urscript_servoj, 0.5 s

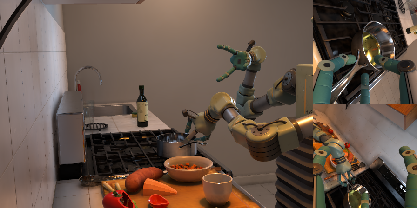R joints 22 56 67 140 -102 112 -114, 289 -347 1314, 81 58 -11, 59 -81 9, 142, tips 0 -82 147, 71 41 147, -71 41 147. L joints 68 -6 -74 93 -155 73 2, 474 -287 1030, 32 -70 -64, 16 -62 76, 43, tips 0 30 146, 25 -14 147, -26 -14 147. Torso joints 411. Camera 896 1125 1386, -20 -97 -15, -98 20 -3
servoj([0.3792, 0.9737, 1.1762, 2.4434, -1.7764, 1.9465, -1.9896]) # right
rq_move(0) # right
set_thumb([0.000, -0.082, 0.147]) # right
set_index([0.071, 0.041, 0.147]) # right
set_middle([-0.071, 0.041, 0.147]) # right
servoj([1.1921, -0.1019, -1.2990, 1.6174, -2.7068, 1.2797, 0.0316]) # left
rq_move(178) # left
set_thumb([0.000, 0.030, 0.146]) # left
set_index([0.025, -0.014, 0.147]) # left
set_middle([-0.026, -0.014, 0.147]) # left
set_torso([0.411])

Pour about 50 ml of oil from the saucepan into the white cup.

servoj([1.1384, -0.1014, -1.3215, 1.5912, -2.7335, 1.2310, 0.0289]) # left
rq_move(206) # left
set_thumb([0.000, 0.022, 0.146]) # left
set_index([0.018, -0.011, 0.147]) # left
set_middle([-0.018, -0.010, 0.147]) # left
